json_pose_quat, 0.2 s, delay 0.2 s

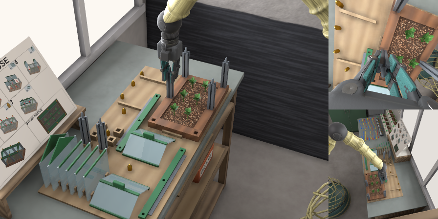R 647 -529 142, -1 0 -100, -90 44 1, 21. Camera 701 896 1188, -2 -76 -65, -100 3 -1
{"arm": {"position": [0.647, -0.529, 0.142], "rotation": [0.003, 0.527, -0.850, -0.005], "gripper": 0.021}}

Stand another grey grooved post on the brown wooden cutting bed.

{"arm": {"position": [0.647, -0.528, 0.142], "gripper": 0.036}}
